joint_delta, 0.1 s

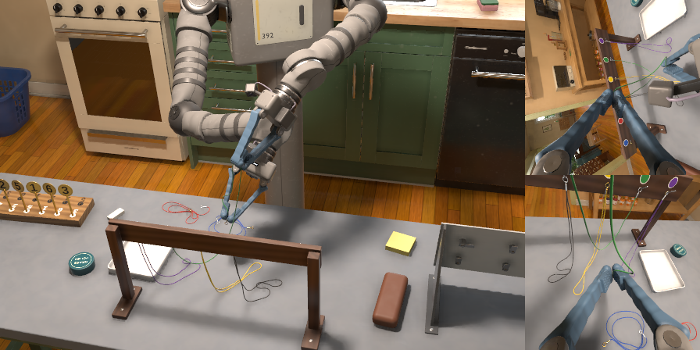R joints 52 18 -48 84 42 -131 99, 710 -271 956, 53 -60 -60, -51 -79 34, 1. L joints 102 -8 -106 42 136 -38 77, 750 -236 1138, 45 -70 -56, -23 52 -82, 0. Camera 1907 -356 1965, -79 12 -60, 18 98 -5

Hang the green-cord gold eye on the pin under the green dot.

R520613399603529530266499 L470485491479473556489500
